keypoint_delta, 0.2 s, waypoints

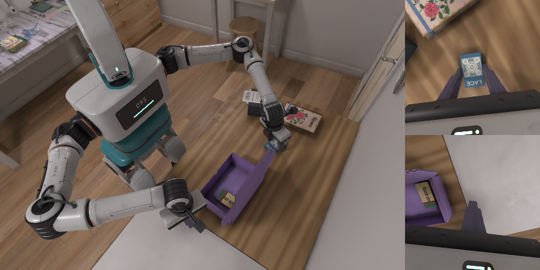R -123 825 238, 0 100 0, -86 0 -52, 0. L 235 925 601, 18 98 11, 52 0 -85, 54. Base. Camera 1728, -8 81 59, 100 10 0

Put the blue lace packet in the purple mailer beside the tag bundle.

R500500500 L500475500498500504502500496 B500500500
